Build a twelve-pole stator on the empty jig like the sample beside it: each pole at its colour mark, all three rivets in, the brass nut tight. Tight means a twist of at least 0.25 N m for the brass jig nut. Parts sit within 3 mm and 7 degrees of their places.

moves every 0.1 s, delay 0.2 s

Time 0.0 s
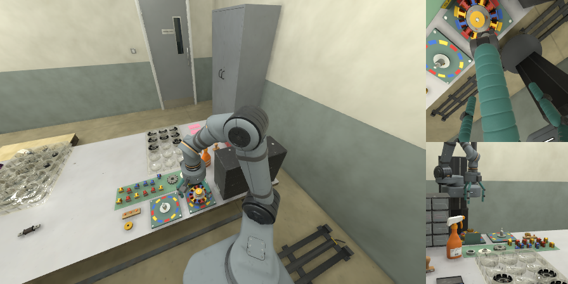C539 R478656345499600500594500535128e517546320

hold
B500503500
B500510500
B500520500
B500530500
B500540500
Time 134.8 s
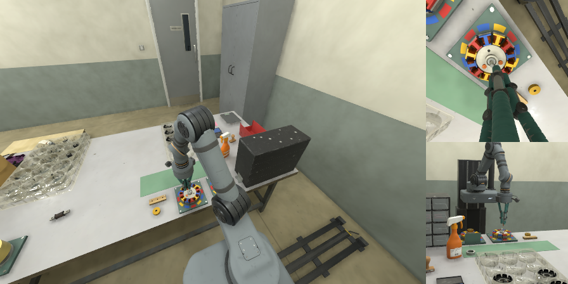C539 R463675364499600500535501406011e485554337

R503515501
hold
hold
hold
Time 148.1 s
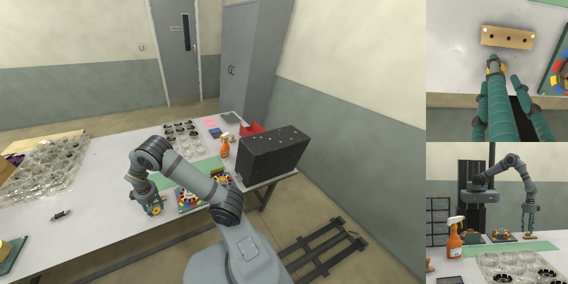C539 R418693343500600500533500594054e453574329

R499511500
R500506500
R500502500500500500460
R500500500500500500460
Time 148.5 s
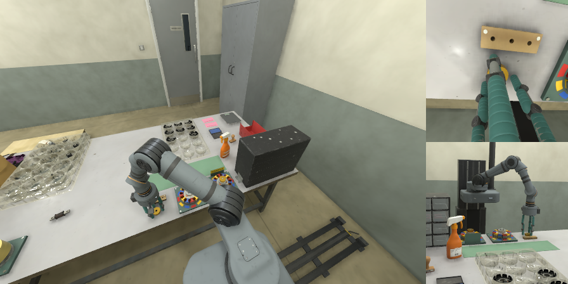C539 R418698343500600500533500594054e451578329

R500500500500500500460
R500500500500500500460
R500500500500500500460
hold
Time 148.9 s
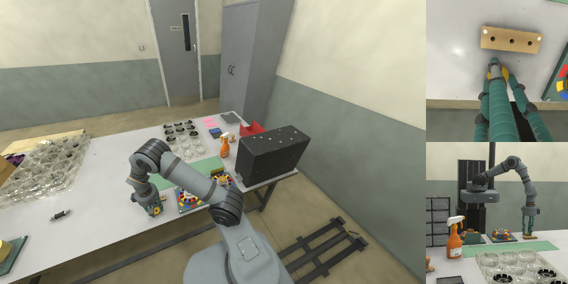C539 R418698343500600500534500594041e450578329

R500498500
R500491500
R500481501500498500500
R505468503500492500500
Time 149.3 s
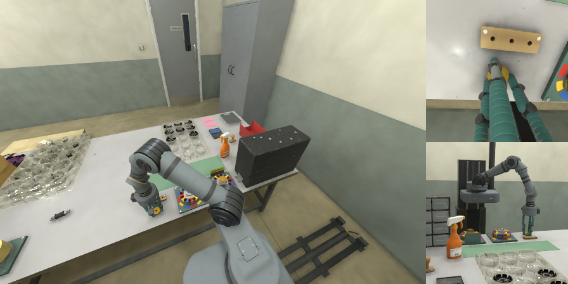C539 R418697343500600500534500594040e451577329

R511459506500484500500
R521464510500470500500
R528476514500458499500
R532486517500452499500
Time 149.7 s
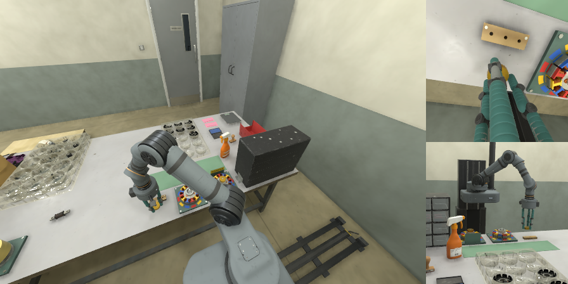C539 R421684345499600500517500599040e457569328

R532491518499451499500
R532495517499451499500
R532498516500451500500
R531499516500451500500
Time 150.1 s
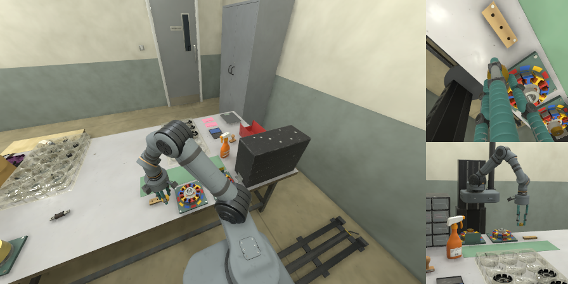C539 R434678352500600500449500586040e469563331

R531500516500452499500
R531500517500451499500
R531500517500451500500
R531500516500453500500
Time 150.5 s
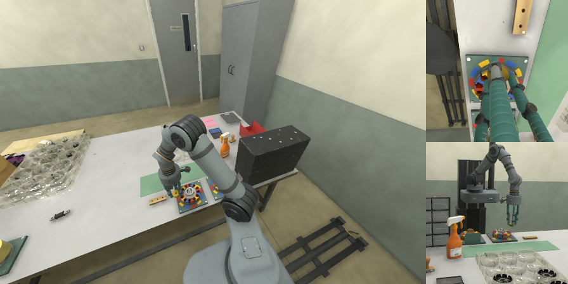C539 R448678358500600500405500531040e479560336

R529500515500457500500
R522500511500466499500
R514500507500476499500
R507500503500488499500
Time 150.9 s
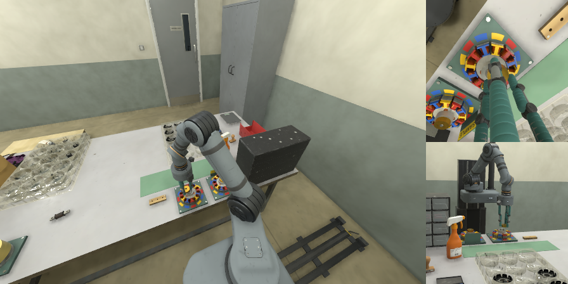C539 R461678365499600500406499466040e488559340

R502500501500496500500
hold
hold
hold
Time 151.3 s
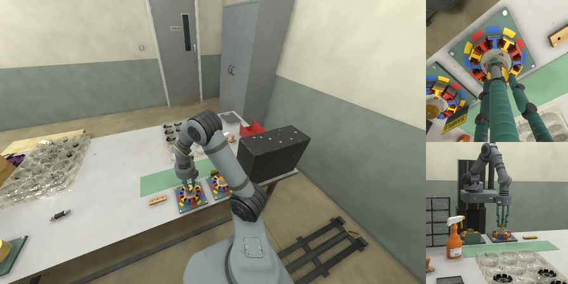C539 R463678366500600500413500451040e491559341

hold
hold
R500499499
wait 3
R500504500
R501508500501500500500
R501509500
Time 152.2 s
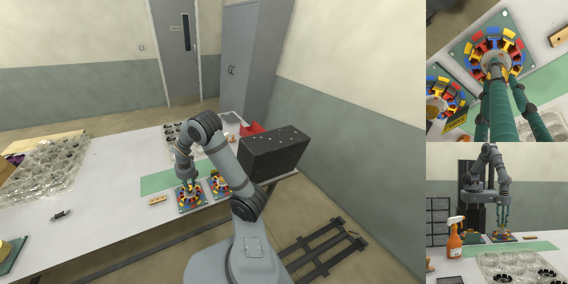C539 R463678366500600500412500452040e491559341

R500508500
R500505500
hold
hold
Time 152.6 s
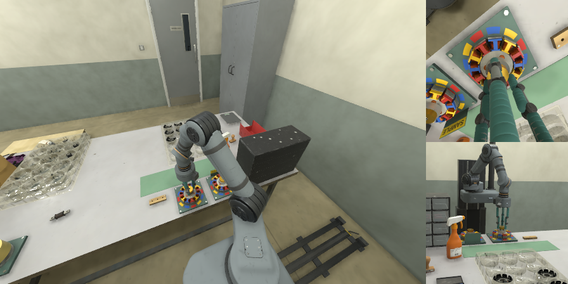C539 R463682366500600501413500451040e490561342

R501500500500521500500
R500500500500543500500e501502500
R500500500500554500500
R501500500500556500500
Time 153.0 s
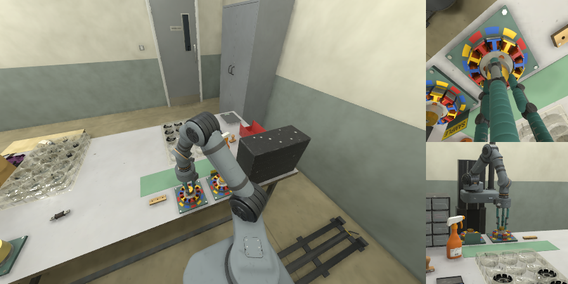C539 R463682366500600501408500462040e489561342

R500500500500557500500
R501500500501558501500
R501500500501558501500
R500500500500558500500
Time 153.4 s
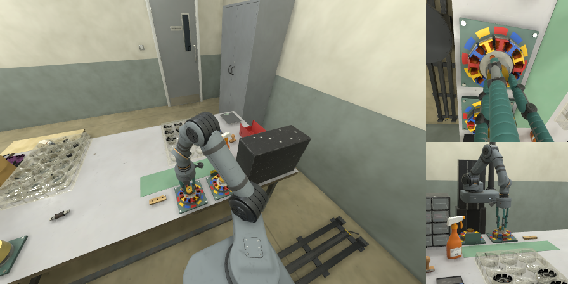C539 R463682366500600501414500551040e489561342

R500500500500558500500
R500500500500557500500
R501500500500557500500
R501500500501557500500
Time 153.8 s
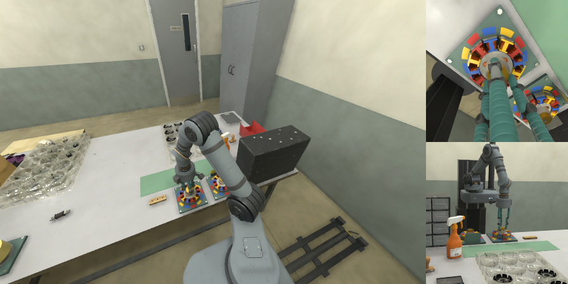C539 R463682366500600501472499596040e488561343

R501500500501558500500
R500500500501558501500
R500500500501557501500
R500500500501558500500
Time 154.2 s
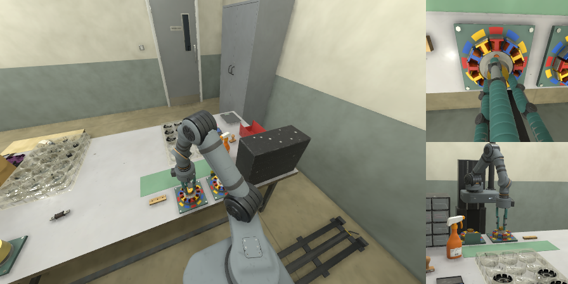C539 R463682366500600501553499585040e487560343

R501500500501558500500
R501500500501558500500
R501500500501557500500
R500500500501557500500
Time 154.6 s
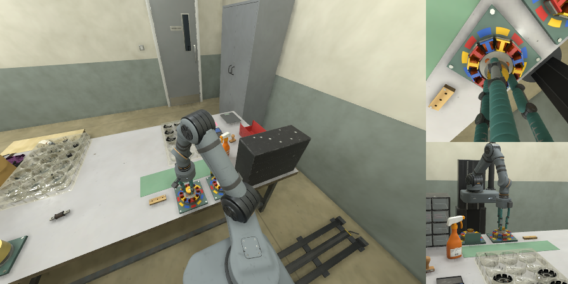C539 R463683366500600500599500515040e486560343

R500500500501557500500
R500500500501557500500
R500500500501558500500
R500500500501557500500
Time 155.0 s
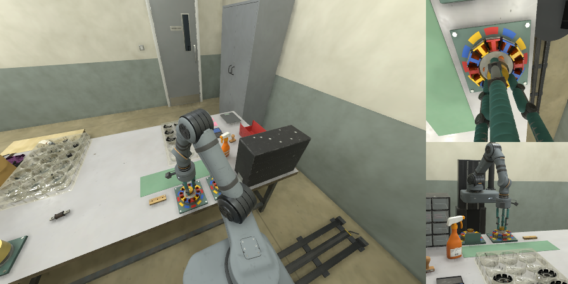C539 R463683366500600500577500436040e484559343

R500500500501558500500
R500500500501557500500
R500500500501555500500
R500500500501549500500
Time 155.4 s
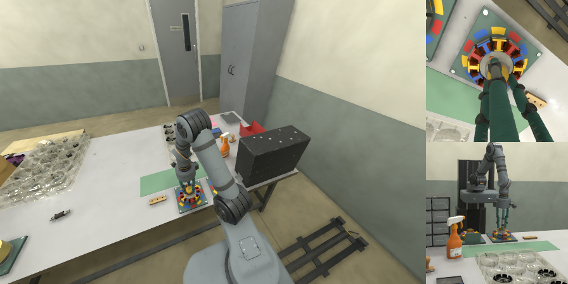C539 R463683366500600500503500400040e483558343

R500500500501531500500
R500500500500512500500
hold
hold
